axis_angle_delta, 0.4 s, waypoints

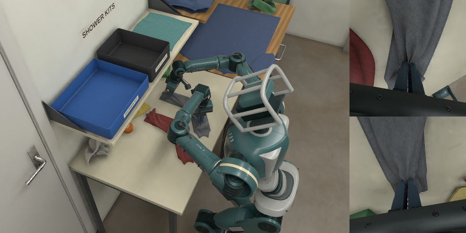R 563 -291 813, 22 1 -97, 0 100 1, 4. L 344 -184 810, -1 1 -100, -82 -57 0, 4. Base. Camera -55 982 2255, 28 -59 -76, -91 -41 -1

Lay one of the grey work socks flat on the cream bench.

right position: 0.5 0.2 -1.0; gripper: 0.4
left position: 0.2 0.5 -0.8; rotation: -0.62 -0.66 0.43 0.3; gripper: 0.4
base: 0.0 0.0 0.0
